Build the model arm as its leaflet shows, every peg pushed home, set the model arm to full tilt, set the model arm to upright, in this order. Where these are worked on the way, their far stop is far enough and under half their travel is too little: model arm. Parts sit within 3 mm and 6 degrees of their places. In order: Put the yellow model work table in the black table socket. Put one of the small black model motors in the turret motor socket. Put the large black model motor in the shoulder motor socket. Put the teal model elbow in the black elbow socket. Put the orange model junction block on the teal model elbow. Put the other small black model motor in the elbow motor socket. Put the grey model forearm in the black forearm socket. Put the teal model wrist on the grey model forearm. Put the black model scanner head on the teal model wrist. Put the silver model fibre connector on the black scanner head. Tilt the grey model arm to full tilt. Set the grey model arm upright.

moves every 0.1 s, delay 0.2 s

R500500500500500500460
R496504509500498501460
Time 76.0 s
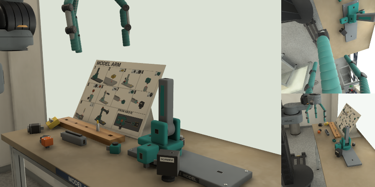C511 R475505419511599493535503594128e422417458

R489510522500494502460
R483515535500490503460
R480518543500488504460
R478520546501487504463
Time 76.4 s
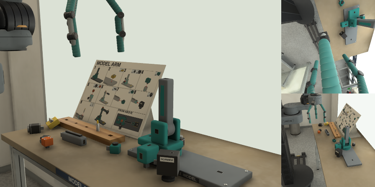C511 R472508424509599493529504596112e420417460

R478520545501487504500
R478520545501487504500
R478520546501487505500
R478520546501487505500
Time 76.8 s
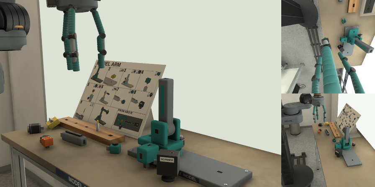C511 R462517444505600495510504599076e412416467

R478520546501487504500
R477520545501487504500
R477520545501487504500
R478520546501488504500
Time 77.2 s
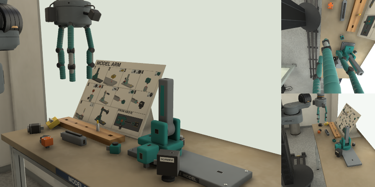C511 R453526463499600496490504599071e408416472

R478520546501488504500
R478520545502487505500e504508519
R478520545502487504500
R477520545502487504500
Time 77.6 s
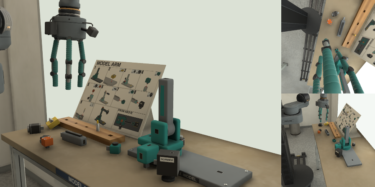C511 R443535483493600495471503596071e409418478

R479520545502487504500
R480520545502487504500
R479520546502488504500
R478520546501488504500
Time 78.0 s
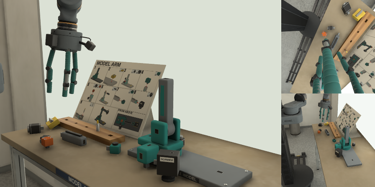C511 R433544502487599494453499588071e411423489

R479520545502487504500
R480520546502487504500
R480520546502487504500
R479520546502487504500
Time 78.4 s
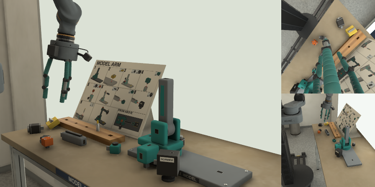C511 R424552522483598491437496578071e413430504

R479520545502488504500
R480521545503488504500
R480521545503488505500
R483522536502490504500
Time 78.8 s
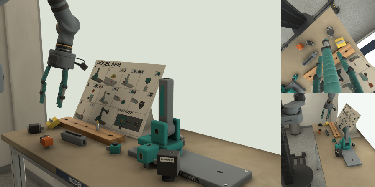C511 R414561541479597488424491564071e411441520

R488525520502494502500
R493520508
hold
hold
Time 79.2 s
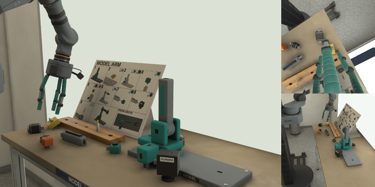C511 R407571553476596486417487554071e409453532

hold
hold
hold
R499511500500499500500
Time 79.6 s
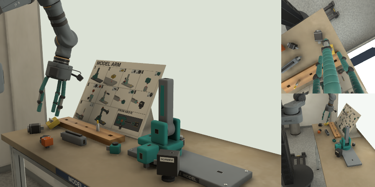C511 R406572553476596487417486554071e409454532

R498521499
R497524499
R496520499
R497512498
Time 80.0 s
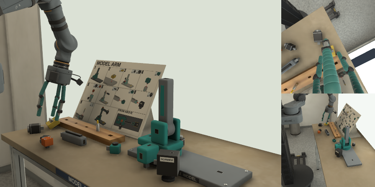C511 R406578553476596487416486553071e409458534

hold
hold
R500500500500500500483
hold
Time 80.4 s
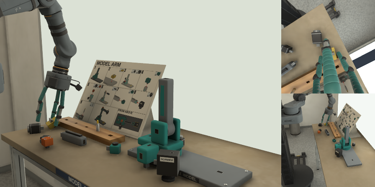C511 R405582553476596487416486553071e409462535

hold
hold
hold
hold
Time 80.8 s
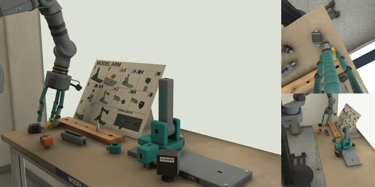C511 R405582553476596487416486553057e409462535

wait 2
R500489500
R500478501
R500469501
R500465500
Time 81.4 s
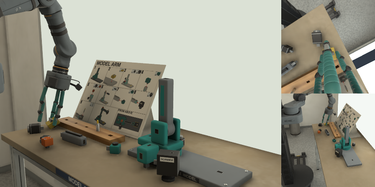C511 R405581553476596487416486553057e409460535

R500469500
R500477500
R500487500
hold
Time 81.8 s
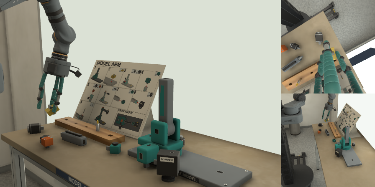C511 R405567553476596487416486553057e407450530

hold
hold
R500500500500500501500
B500494500
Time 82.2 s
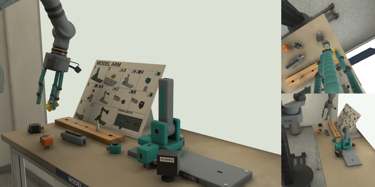C511 R405564553476596487416486553057e406448529

B500484500
B500471500
B500460500
B500451501
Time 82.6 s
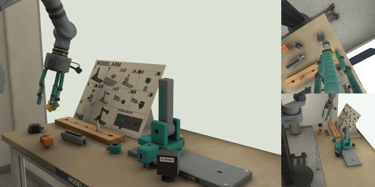C511 R406564551475596487416486553057e409448527

B499444501
B499439501
B500435501
B500434501
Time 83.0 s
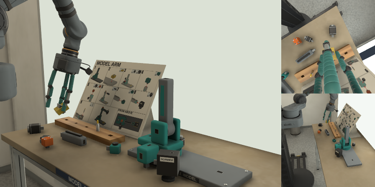C511 R421564537475596487416486553057e422448513

B500435500
R500500500 B499439500
B499444501
B500451501
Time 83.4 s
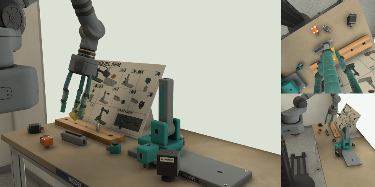C511 R441564516475596487416485553057e442448493

B500460500
B500471500
B500483500
B500493500
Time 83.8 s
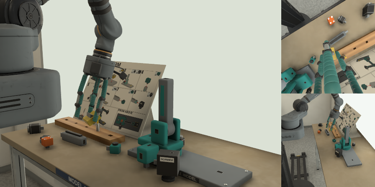C511 R456564501475596487416485553057e457448478

hold
hold
hold
hold
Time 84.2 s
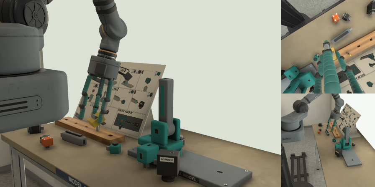C511 R459564498475596487416485553057e461448474

hold
hold
R501498499500501500500
R506489490500504502500
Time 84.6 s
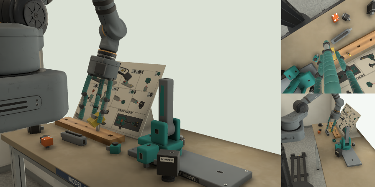C511 R459564498475596487416486553057e461448474

R513479480501508504500
R520471471501512505500
R523467467500514506500
R523466466500514507500
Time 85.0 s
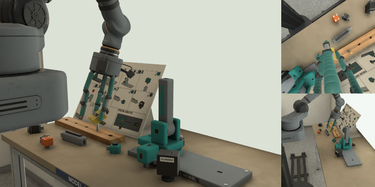C511 R461559494472595489420483558057e463444470

R524468466500514507500
R526470464500515507500
R528472463500515507500
R530475463500514507500
